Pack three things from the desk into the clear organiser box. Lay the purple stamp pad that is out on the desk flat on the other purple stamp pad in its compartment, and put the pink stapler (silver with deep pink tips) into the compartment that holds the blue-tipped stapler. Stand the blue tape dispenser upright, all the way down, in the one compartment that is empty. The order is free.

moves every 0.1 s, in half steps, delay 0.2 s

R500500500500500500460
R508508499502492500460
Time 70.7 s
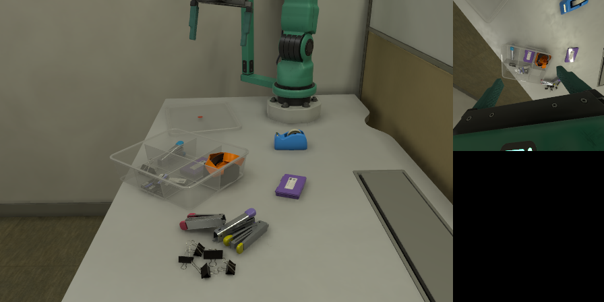C525 R497541487484597481596511475110

R520520499504480501460
R544544497509458503473
R566568497513434504500
R589592498515412506500
R604608502517396507500
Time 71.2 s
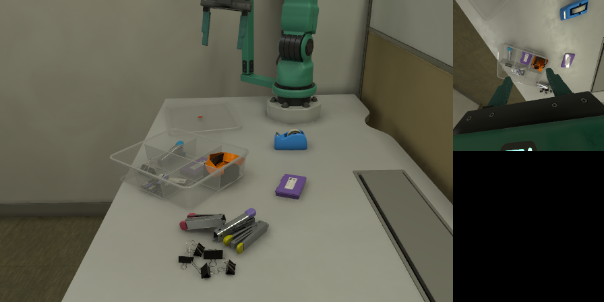C525 R501545486486597482599512488070

R613618508517388507500
R616622514519382507500
R615624520519380505500
R612626527517378505500
R602622532515382506500
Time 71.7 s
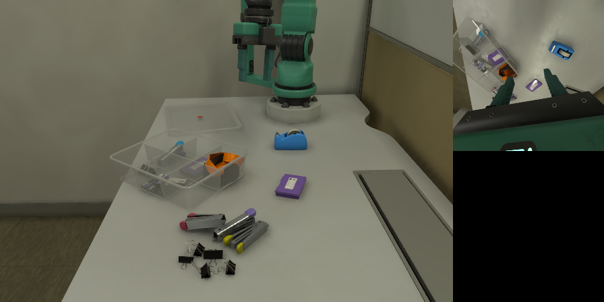C525 R521567487493599486581514558062

R593612536513388504500
R574592533512408502500
R554566524508432501500
R535542515506458501500
R520524509502476500500
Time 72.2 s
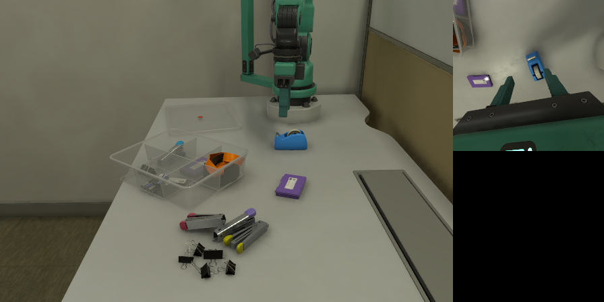C525 R539589494498600493518507598062

hold
hold
hold
R502502500502500500500
R504512501504500499500
R508526501508500499500
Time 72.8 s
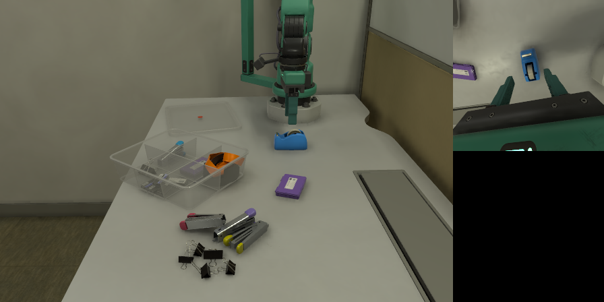C525 R542593495499600495504505600062

R511546502510500498500
R511562502510500498500
R507562503
R504554501
R502534500
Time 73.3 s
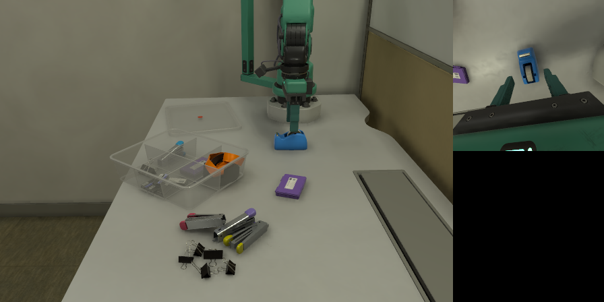C525 R544599495500600499504501600062

R500518500
hold
hold
hold
R500500500500500500473
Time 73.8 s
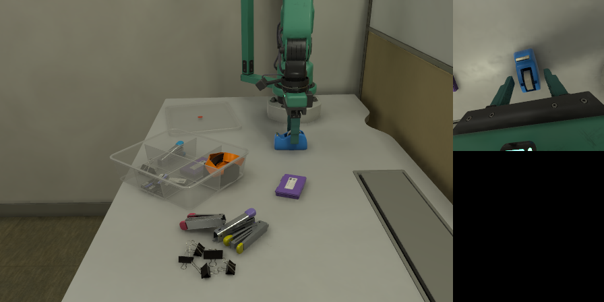C525 R544606496500600501504499600062

hold
hold
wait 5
R500498500
R500486500
R500468500500500500492
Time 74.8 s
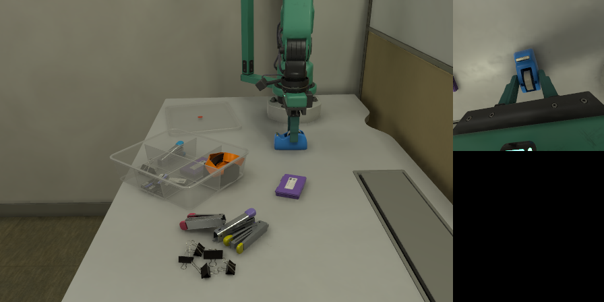C525 R544606496500600501504499600040

R500440498
R497416496500498500500
R492402485500494500500
R483404470500488500500
R469420446500480500500
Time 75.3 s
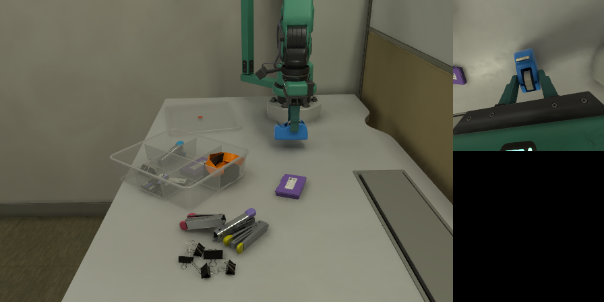C525 R544597495500600501503499600040

R455440424500472500500
R437462401500462500500
R421480385500456500500
R408492379500452500500
R399498378498452500500
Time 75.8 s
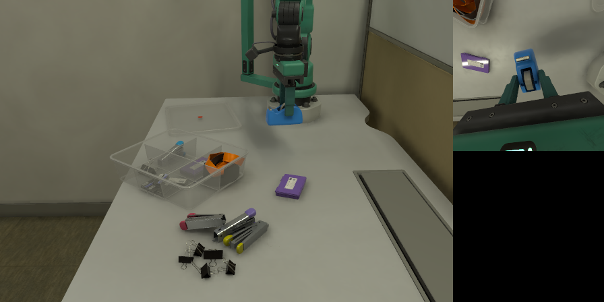C525 R536583482500600501486499599040

R392500384498452500500
R387500388498452500500
R380500394498452500500
R376500398498452500500
R371500405498454500500
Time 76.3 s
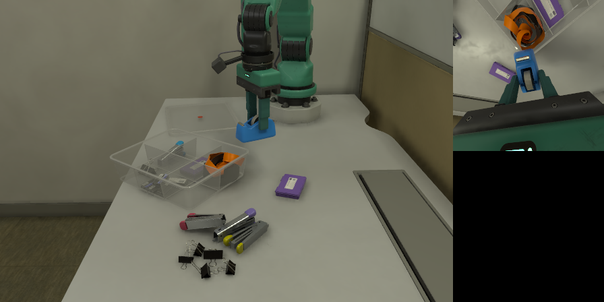C525 R516583459500600501455499589040

R368500412498454500500
R372504423498458500500
R384508435498462500500
R416516455498472500500
R447522472
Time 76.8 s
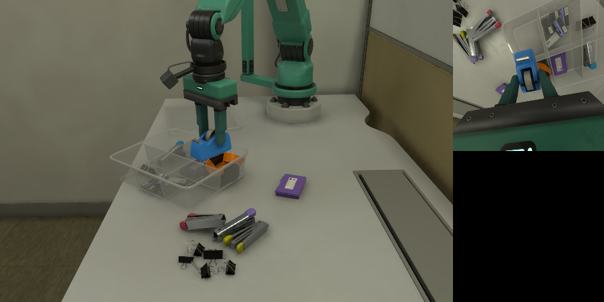C525 R490583441500600501429500571040

R473520486498492500500
R489514494
R495508497500498500500
hold
hold
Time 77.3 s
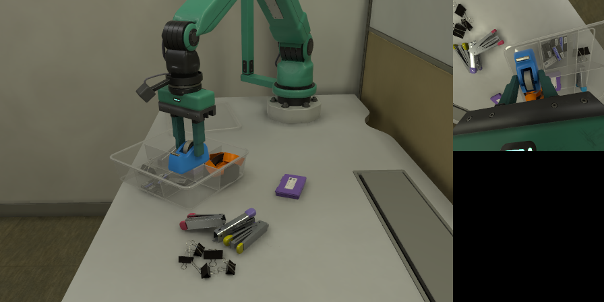C525 R481586436500600500423500563040

hold
R503516504
R505534505
R505560507
R503574504
R502578502
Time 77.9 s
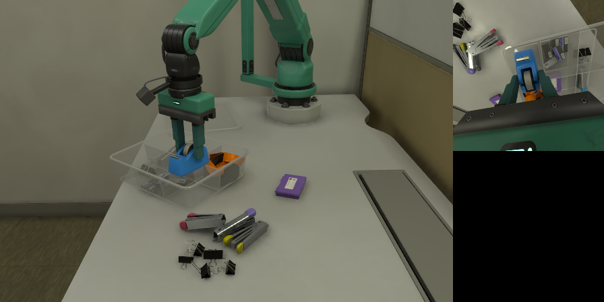C525 R481589437500600500422500563040

R500572500
R500556500
R500540500
hold
hold
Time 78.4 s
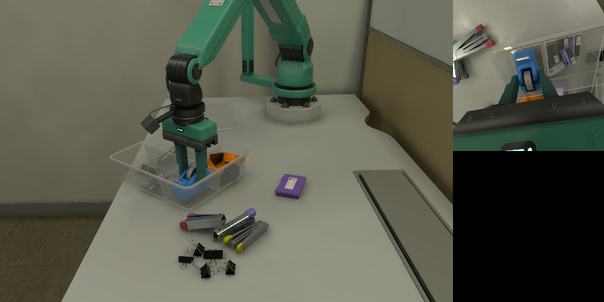C525 R482603437500600500422500563040

R500502500
hold
hold
R500500500500500500510
R500500500500500500505
hold
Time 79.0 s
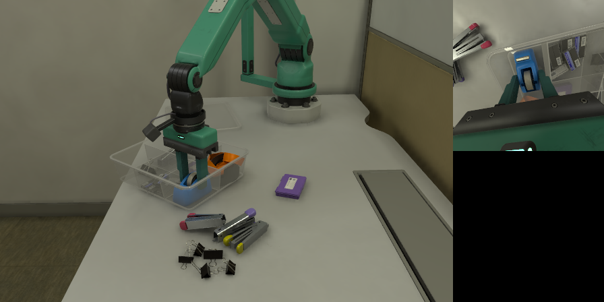C525 R482606437500600500422500563040

hold
hold
hold
R500482500
R500460500
R500428500
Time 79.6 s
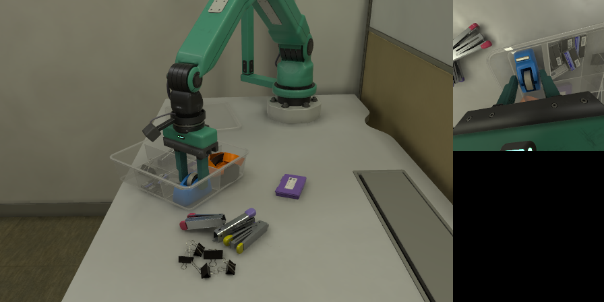C525 R482606437500600500422500563045

R502408500500500500520
R514400500498498502500
R532406499494496503500
R567430499489490506500
R602460502481484509500
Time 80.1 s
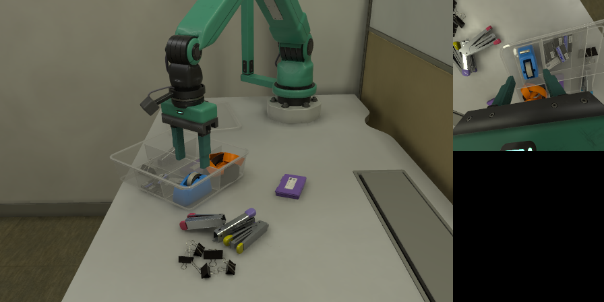C525 R483591437500600499422500563065

R633484507476480512500
R652498514472476513500
R662502523469476511500
R663506531467474509500
R654514536471476507500
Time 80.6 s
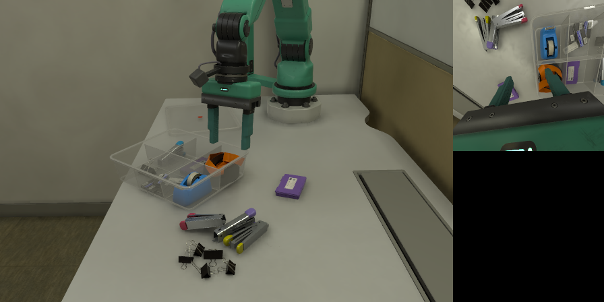C525 R505584438494599485415503553065

R638528537478476503500
R608550527490482502500
R580568518502486498500
R550568506510492496500
R526556500512496498500
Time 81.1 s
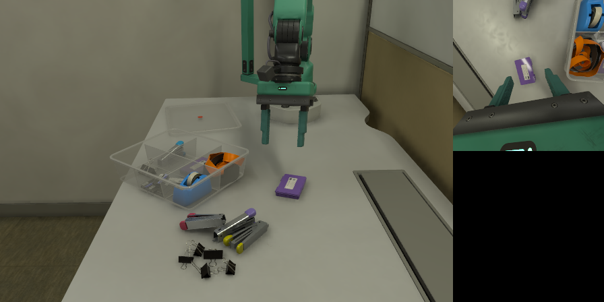C525 R531589444493595468408506538065

R512536498510498498500
R506520497
hold
R502504500502500500500
R500502500
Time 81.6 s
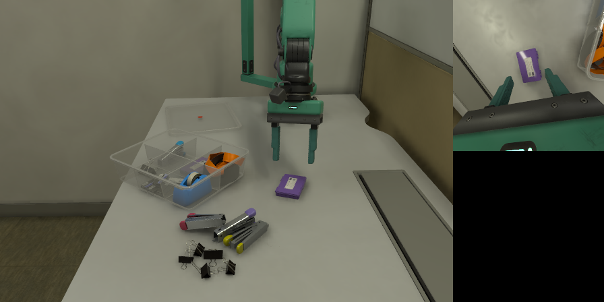C525 R536598444496596474407506536065

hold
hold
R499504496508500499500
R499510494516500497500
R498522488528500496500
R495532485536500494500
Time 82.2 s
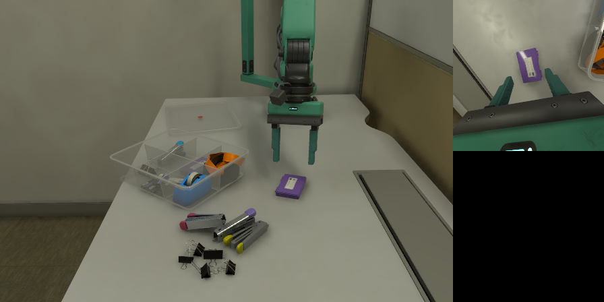C525 R536598444496597475407505536065

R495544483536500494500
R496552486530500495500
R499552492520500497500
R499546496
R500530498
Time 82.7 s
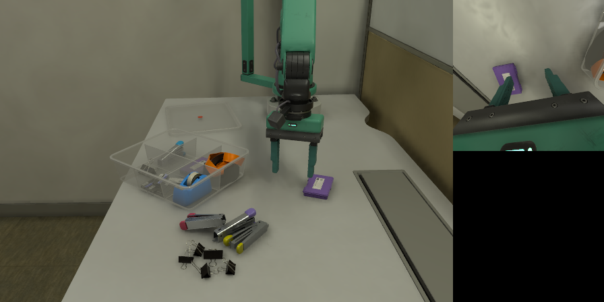C525 R535605442499600496407501537065

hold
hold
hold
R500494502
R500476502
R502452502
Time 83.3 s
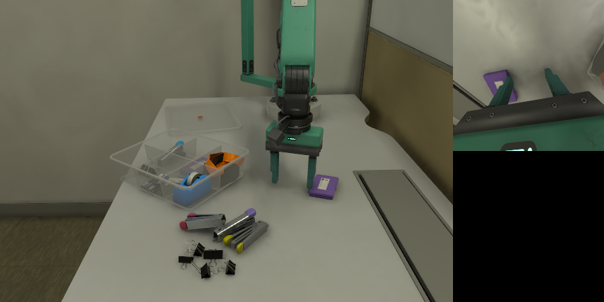C525 R535610441500600500407500537065

R508432499496502501500
R526438500488502502500
R549456502480502501500
R574476506470500503500
R586488508464500500500
